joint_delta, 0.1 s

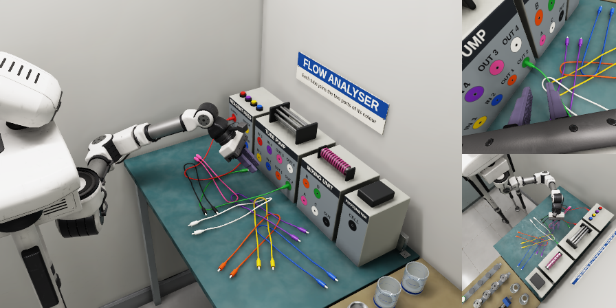R joints -69 80 69 109 86 69 9, 791 34 134, 48 -51 -72, -73 -69 0, 24. Torso joints 573. Base. Camera 150 -954 1028, 40 71 -58, 87 -49 0

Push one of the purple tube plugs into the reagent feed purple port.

R561498513500492491520501 B500500500
